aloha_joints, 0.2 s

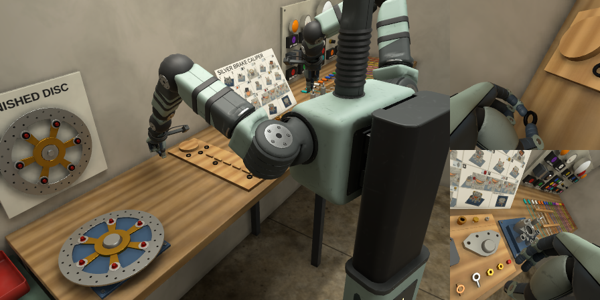R joints 159 25 29 122 68 -11 32, 454 -299 1071, 0 0 -100, 62 -79 0, 23, tips 13 21 104, 20 58 105, 5 57 105, -9 34 55. L joints 122 14 8 82 6 -3 -15, 643 254 902, -1 0 -100, -100 1 1, 6, tips 15 -27 90, 15 -53 91, 6 -37 53, -8 -35 48. Torso joints 724. Base. Camera -409 618 1511, 75 -45 -49, -55 -83 -8
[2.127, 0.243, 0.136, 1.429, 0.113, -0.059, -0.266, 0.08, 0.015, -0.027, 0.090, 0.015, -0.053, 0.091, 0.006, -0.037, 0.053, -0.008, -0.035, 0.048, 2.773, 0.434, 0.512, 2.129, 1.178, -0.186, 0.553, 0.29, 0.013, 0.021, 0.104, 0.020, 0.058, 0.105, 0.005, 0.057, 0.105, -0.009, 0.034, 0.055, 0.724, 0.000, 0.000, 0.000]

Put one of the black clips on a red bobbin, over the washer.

[2.214, 0.319, 0.080, 1.592, 0.135, 0.030, -0.250, 0.00, 0.016, -0.035, 0.087, 0.017, -0.046, 0.088, 0.005, -0.037, 0.053, -0.008, -0.035, 0.048, 2.773, 0.434, 0.512, 2.129, 1.178, -0.186, 0.554, 0.29, 0.012, 0.021, 0.105, 0.020, 0.058, 0.105, 0.005, 0.058, 0.105, -0.009, 0.034, 0.055, 0.724, 0.000, 0.000, 0.000]
